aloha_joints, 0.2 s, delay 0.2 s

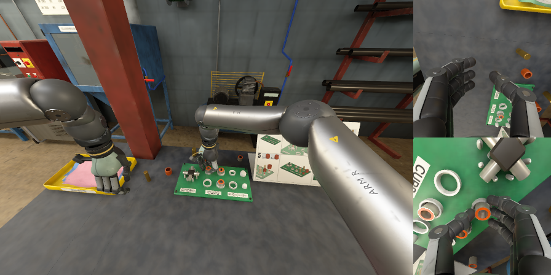R joints 104 -5 -116 65 -70 24 116, 588 44 26, 0 0 -100, 70 71 0, 23, tips 0 -20 145, 23 16 146, 0 20 147, -23 16 146. L joints 148 61 -132 133 -82 25 -26, 388 318 155, 0 0 -100, 100 1 0, 23, tips 0 21 145, 23 -19 146, 0 -19 146, -23 -19 146. Torso joints 652. Base. Head 6 37. Camera 141 11 560, 79 8 -61, 10 -100 0
[2.581, 1.069, -2.300, 2.314, -1.424, 0.444, -0.454, 0.18, 0.000, 0.021, 0.145, 0.023, -0.019, 0.146, 0.000, -0.019, 0.146, -0.023, -0.019, 0.146, 1.818, -0.090, -2.030, 1.139, -1.226, 0.421, 2.024, 0.18, 0.000, -0.020, 0.145, 0.023, 0.016, 0.146, 0.000, 0.020, 0.147, -0.023, 0.016, 0.146, 0.652, 0.000, 0.000, 0.000, 0.098, 0.650]

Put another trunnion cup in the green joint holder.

[2.581, 1.069, -2.300, 2.314, -1.424, 0.444, -0.454, 0.18, 0.000, 0.021, 0.145, 0.023, -0.018, 0.146, 0.000, -0.019, 0.146, -0.023, -0.019, 0.146, 1.819, -0.090, -2.030, 1.138, -1.226, 0.422, 2.022, 0.16, 0.000, -0.020, 0.145, 0.023, 0.016, 0.146, 0.000, 0.020, 0.147, -0.023, 0.016, 0.146, 0.652, 0.000, 0.000, 0.000, 0.098, 0.651]
